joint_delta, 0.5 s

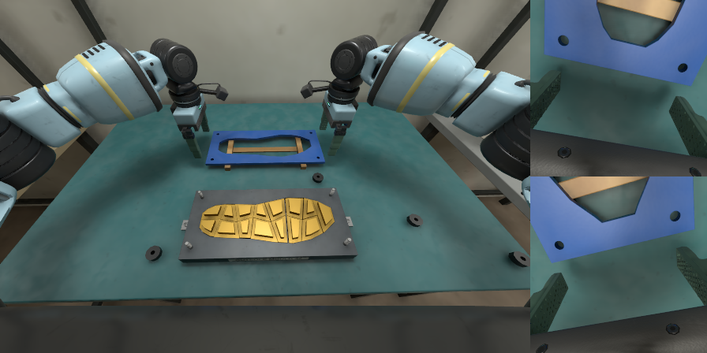R joints 125 26 -91 68 93 -93 -48, 630 -187 50, -2 -1 -100, 100 0 -2, 110. L joints 120 27 -83 71 87 -96 -45, 624 190 46, -1 1 -100, -100 -2 1, 110. Torso joints 350. Base. Head 0 52. Camera 209 0 394, 62 0 -78, 0 -100 0

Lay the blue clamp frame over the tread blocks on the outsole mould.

R496498499496495506485501 L499499500499500501501500 B500500500
